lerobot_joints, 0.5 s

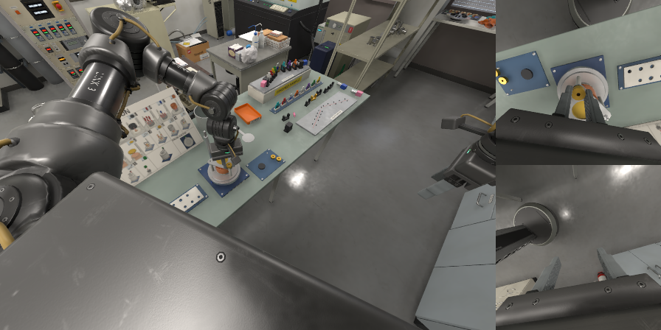R joints 127 41 -123 115 -72 22 98, 479 -309 1181, 0 0 -100, 88 -48 0, 69. L joints 101 35 -124 122 -62 -7 -148, 429 257 997, 1 0 -100, -64 77 0, 23. Torso joints 863. Base. Camera 115 30 1547, 51 23 -82, 41 -91 0
{"right_j1.pos": 126.8, "right_j2.pos": 40.6, "right_j3.pos": -122.9, "right_j4.pos": 114.7, "right_j5.pos": -72.0, "right_j6.pos": 21.7, "right_j7.pos": 98.4, "right_grip.pos": 63, "left_j1.pos": 101.2, "left_j2.pos": 35.4, "left_j3.pos": -123.8, "left_j4.pos": 122.3, "left_j5.pos": -62.0, "left_j6.pos": -6.5, "left_j7.pos": -148.0, "left_grip.pos": 21, "t1.pos": 862.9, "forward.pos": 0.0, "left.pos": 0.0, "turn_left.pos": 0.0}

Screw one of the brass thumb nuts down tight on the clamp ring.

{"right_j1.pos": 126.9, "right_j2.pos": 40.6, "right_j3.pos": -122.9, "right_j4.pos": 114.7, "right_j5.pos": -72.0, "right_j6.pos": 21.7, "right_j7.pos": 98.4, "right_grip.pos": 63, "left_j1.pos": 101.2, "left_j2.pos": 35.5, "left_j3.pos": -123.8, "left_j4.pos": 122.2, "left_j5.pos": -61.9, "left_j6.pos": -6.5, "left_j7.pos": -151.4, "left_grip.pos": 11, "t1.pos": 862.8, "forward.pos": 0.0, "left.pos": 0.0, "turn_left.pos": 0.0}
